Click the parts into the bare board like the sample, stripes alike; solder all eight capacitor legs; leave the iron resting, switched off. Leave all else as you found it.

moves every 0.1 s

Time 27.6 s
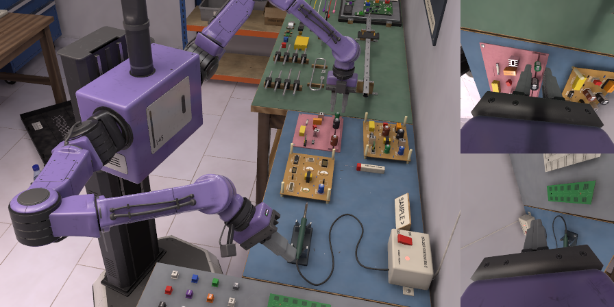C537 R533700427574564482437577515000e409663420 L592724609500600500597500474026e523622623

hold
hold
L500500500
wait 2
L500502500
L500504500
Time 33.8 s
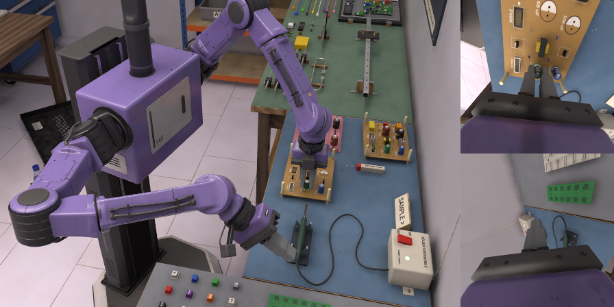C537 R532700427574564482437577515000e409663420 L554729517500600500597500476015e513619566

L500509500
L500512500
L500515500
L500516500
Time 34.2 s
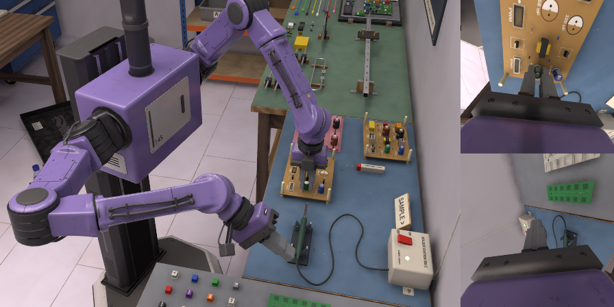C537 R532700427575564482438577515000e409663420 L554730517501600499597499477015e513620566

L500515501
hold
hold
L500506501501500501500
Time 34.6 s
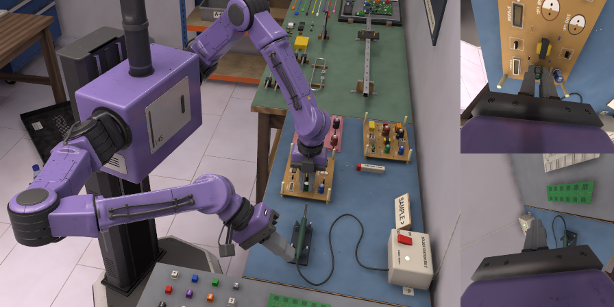C537 R532700427574564482438577515000e409663420 L554731517501600499597499477015e513620565

L500503501
L500502501
hold
hold
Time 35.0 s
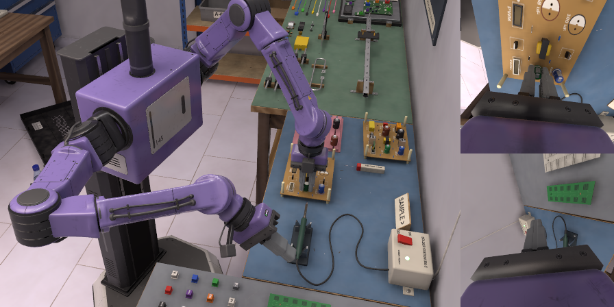C537 R532700427574564482438577515000e409663420 L554731517500600499597499477015e513620566

L500501501
L500500501501500500510
L500500501501500500508
hold
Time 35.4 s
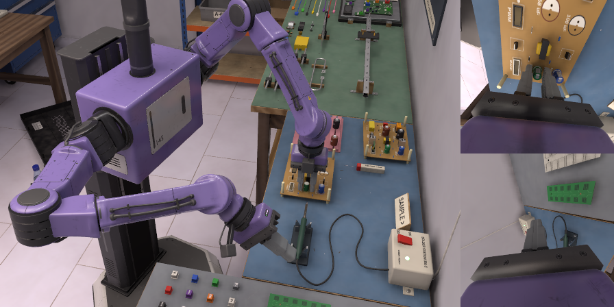C537 R533700427574564482437577515000e409663420 L554731517500600500597500477023e513620565

L500496500
L500491500
L500483501
L501477505
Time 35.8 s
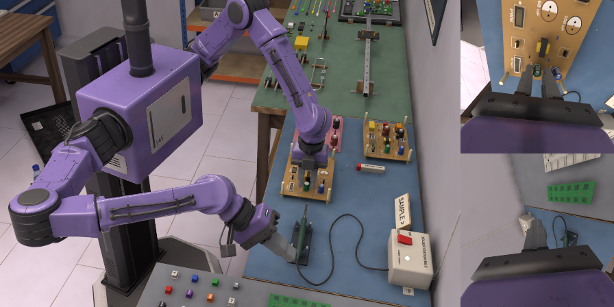C537 R533700427574564482437577515000e409663420 L554728517500600500597500477023e512619566

L502474514
L503474525
L505479539
L506486550500500500491
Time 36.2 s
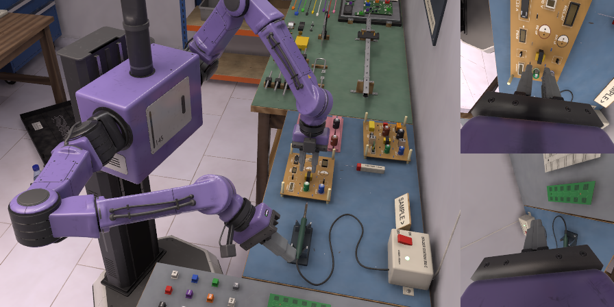C537 R532700427574564482438577515000e409663420 L555719527501600500597499477023e510614574

L507491558
L507494561
L507497562
L507500562
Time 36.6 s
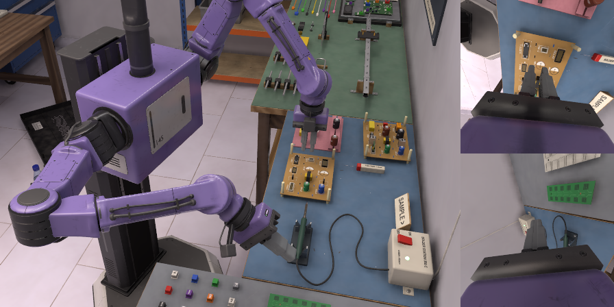C537 R532700427574564482438577515000e409663420 L557717547501600499597499477014e508609588

L508504563
L508506562501501501500e498497532
L507510557
L506513550
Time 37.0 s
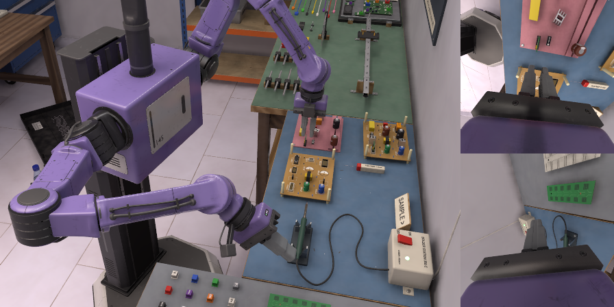C537 R532700427574564482438577515000e409663420 L560719568500600499597500476014e508608600

L505517537
L504518525
L502516513
L501512505
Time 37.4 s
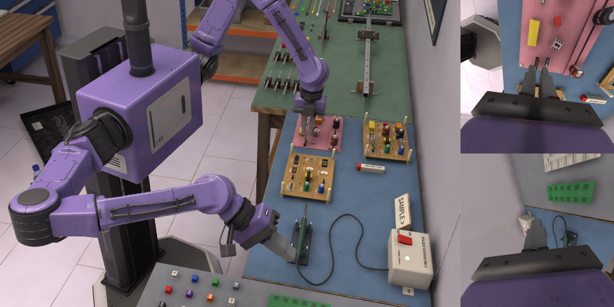C537 R533700427574564482437577515000e409663420 L561725576499600500597500476014e511609605

L500507501
hold
hold
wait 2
L500497500
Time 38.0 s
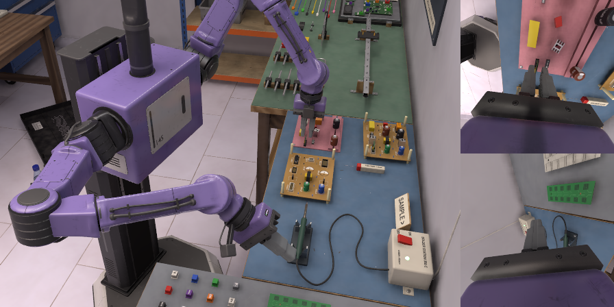C537 R532700427574564482437577515000e409663420 L561727576500600500597500476014e512610604

L499495500
L499494500
L498496500
L499499500500499500500
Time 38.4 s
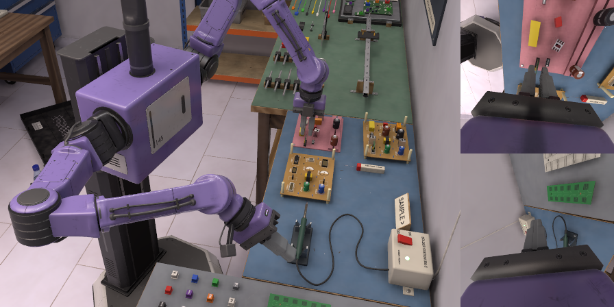C537 R532700427574564482437577515000e409663420 L561725576500600500597500476014e510609604

L499503500
L500505500
L500505500
hold
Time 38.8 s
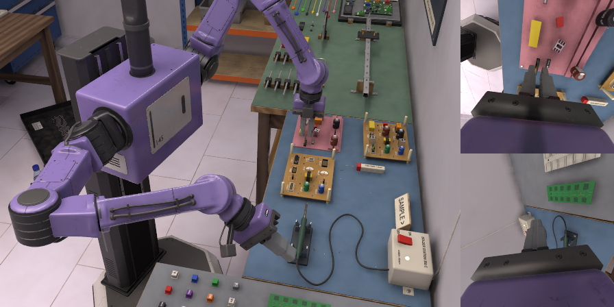C537 R533700427574564482437577515000e409663420 L561726576500600500597500477014e511609604

hold
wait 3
L500502501
L500504501
L499508501500501499500
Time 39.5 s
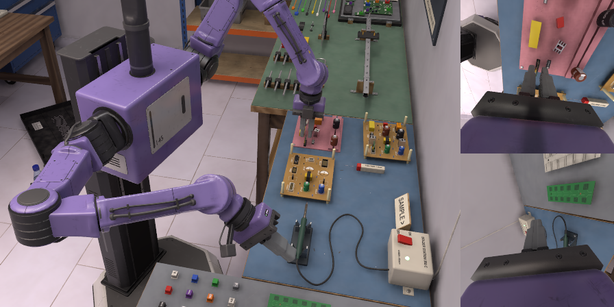C537 R532700427574564482437577515000e409663420 L561727577500600500597500477014e512610604

L499510500
L500509500
L500507500
hold
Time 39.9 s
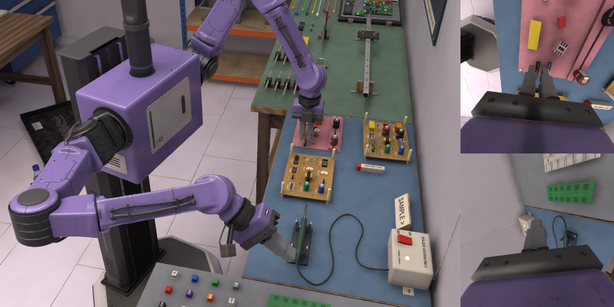C537 R532700427574564482437577515000e409663420 L561730577501600500597499476014e513611603

hold
hold
L500500500500500500487
hold
hold
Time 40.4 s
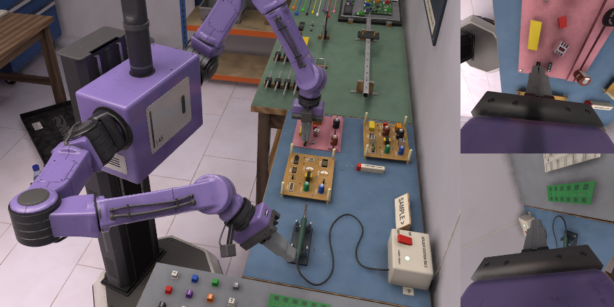C537 R532700427574564482437577515000e409663420 L561731577501600500597500476001e514611602

hold
hold
hold
L500495500
L500491499
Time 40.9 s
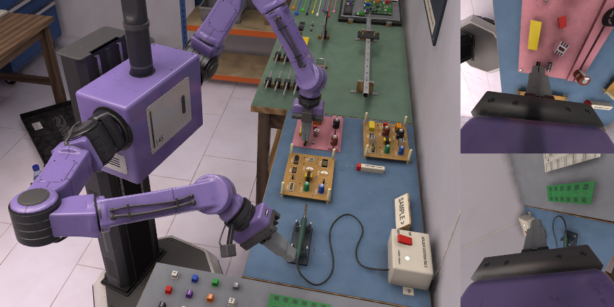C537 R533700427574564482437577515000e409663420 L561730577501600500597499476001e513611602

L499483497500503500500
L498480495500508500500
L497479490500517500500
L495482485500525500500
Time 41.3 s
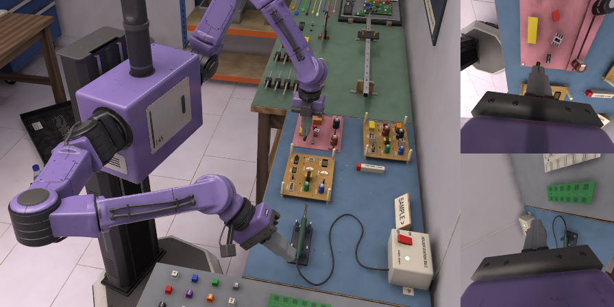C537 R532700427574564482438577515000e409663420 L560723574501600500593499464001e510609605

L494488479500534500500
L493493475500539501500
L492496473500542501500
L492496473500543500500
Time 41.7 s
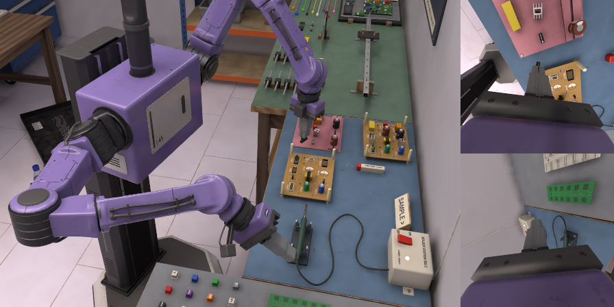C537 R533700427574564482437577515000e409663420 L557720566500600500567500426001e511610609

L492497473499543500500
L492497473499543500500
L492497473500542500500
L492497473500542500500
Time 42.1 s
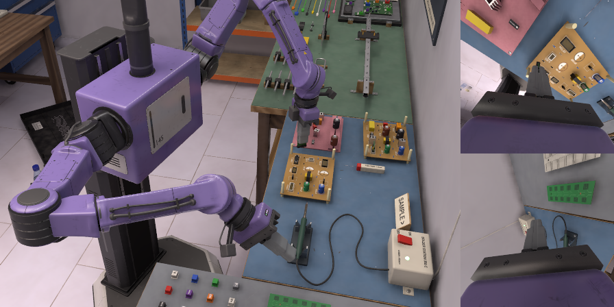C537 R533700427574564482437577515000e409663420 L554719556500600500522500402001e515613611

L492497473499542500500
L492498473499543500500
L492499473499543500500
L492500473500543500500
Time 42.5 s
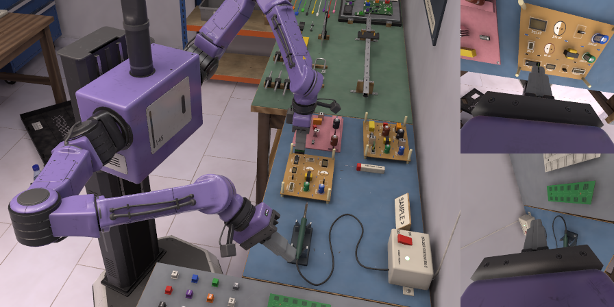C537 R532700427574564482437577515000e409663420 L552719547500600500470500405001e521617611

L492501473500543500500
L491503473500543500500
L492503473499542500500
L492503473499542501500
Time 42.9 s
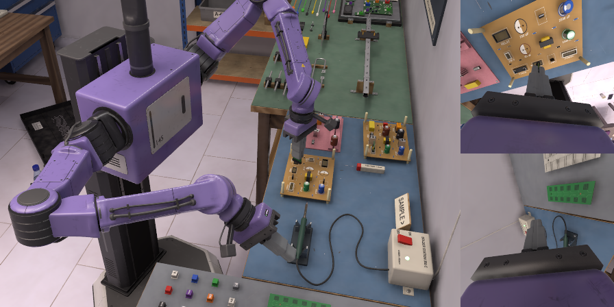C537 R532700427574564482437577515000e409663420 L549720538500600500427500432001e527622608

L492503473499542500500
L491504473500543500500
L491504473500543500500
L492503473500543500500
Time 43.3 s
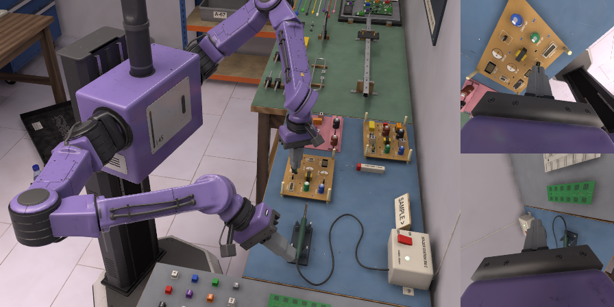C537 R532700427574564482437577515000e409663420 L546721528500600501403500477001e533627603

L493503475499540501500
L493504478499536500500e517524491
L494505483499527500500e518527496
L496505488499518500500e516526499
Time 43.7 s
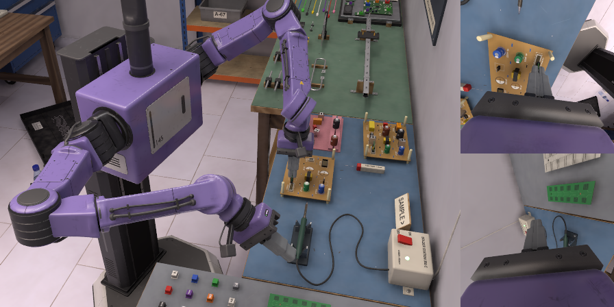C537 R532700427574564482437577515000e409663420 L543722521499600500402499518001e538635598

L499506494500510500500e511520500
L499506498e508515501
L500506500500501500500e506512502
L500505500e505510503
